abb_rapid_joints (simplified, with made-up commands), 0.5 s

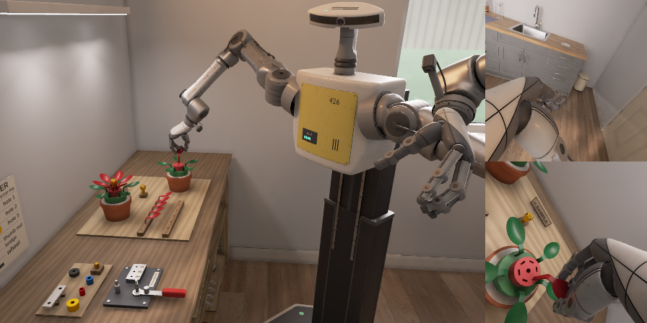R joints 76 126 -129 100 -130 21 -132, 212 -769 189, -25 -26 -93, 85 -52 -9, 15, tips 15 31 136, 26 77 136, 6 48 125, -12 68 132. L joints 2 75 48 130 -113 100 -72, 457 450 548, 68 -37 -63, -37 -92 13, 104, tips 9 10 133, 25 -112 135, 6 -113 135, -11 -113 131. Torso joints 826. Base. Camera 986 729 785, -56 -74 -37, -80 60 2
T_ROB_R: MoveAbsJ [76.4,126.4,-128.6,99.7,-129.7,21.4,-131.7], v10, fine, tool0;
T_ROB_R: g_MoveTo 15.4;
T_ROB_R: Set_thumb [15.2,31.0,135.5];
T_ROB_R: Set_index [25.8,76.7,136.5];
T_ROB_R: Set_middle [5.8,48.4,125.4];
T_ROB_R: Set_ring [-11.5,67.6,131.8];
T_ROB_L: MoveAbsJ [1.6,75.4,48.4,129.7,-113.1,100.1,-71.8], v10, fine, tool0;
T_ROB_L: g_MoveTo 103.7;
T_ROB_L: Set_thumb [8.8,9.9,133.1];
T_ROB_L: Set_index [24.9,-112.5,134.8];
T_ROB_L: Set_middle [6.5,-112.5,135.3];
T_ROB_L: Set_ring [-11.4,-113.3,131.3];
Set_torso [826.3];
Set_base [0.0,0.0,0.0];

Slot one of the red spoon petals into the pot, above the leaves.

T_ROB_R: MoveAbsJ [77.6,125.8,-130.2,99.6,-131.5,21.5,-129.8], v20, fine, tool0;
T_ROB_R: g_MoveTo 0.5;
T_ROB_R: Set_thumb [16.0,36.8,134.5];
T_ROB_R: Set_index [25.3,74.2,135.8];
T_ROB_R: Set_middle [6.1,48.1,125.2];
T_ROB_R: Set_ring [-11.4,65.3,131.2];
T_ROB_L: MoveAbsJ [1.6,75.5,48.3,129.7,-113.1,100.1,-71.7], v10, fine, tool0;
Set_base [-0.1,0.1,0.0];
